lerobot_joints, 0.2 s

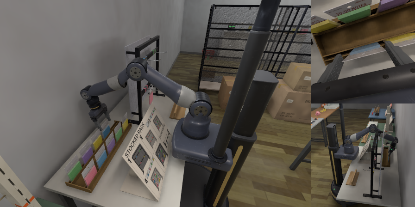R joints -8 67 46 2 83 6, 613 88 122, -28 -1 -96, -4 100 0, 90. Torso joints 510. Base. Camera 87 706 749, 25 -81 -53, -95 -30 1
{"j1.pos": -8.3, "j2.pos": 66.7, "j3.pos": 46.3, "j4.pos": 1.7, "j5.pos": 83.1, "j6.pos": 5.6, "grip.pos": 81, "t1.pos": 509.9, "forward.pos": 0.0, "left.pos": 0.0, "turn_left.pos": 0.0}

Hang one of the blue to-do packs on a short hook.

{"j1.pos": -8.3, "j2.pos": 66.8, "j3.pos": 46.1, "j4.pos": 1.7, "j5.pos": 83.2, "j6.pos": 5.6, "grip.pos": 81, "t1.pos": 509.8, "forward.pos": -0.1, "left.pos": 0.0, "turn_left.pos": 0.0}
